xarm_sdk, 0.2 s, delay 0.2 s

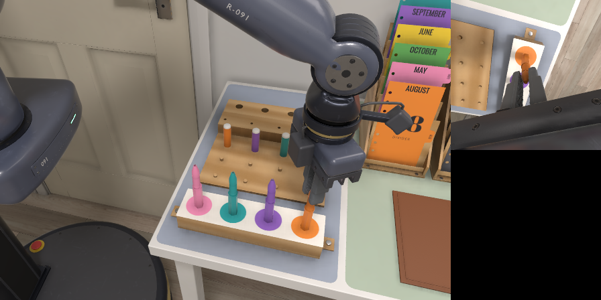R 626 -77 122, 0 0 -100, 36 -93 0, 12. Base. Camera 535 -436 537, -8 72 -69, 100 10 -2
arm.set_servo_cartesian([626.0, -77.2, 122.4, 179.9, 0.2, 21.3])
arm.set_gripper_position(90)
base.move(0.0, 0.0, 0.0)

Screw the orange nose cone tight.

arm.set_servo_cartesian([625.9, -77.8, 121.5, 179.8, 0.3, -27.7])
arm.set_gripper_position(69)
base.move(-0.2, 0.0, 0.0)
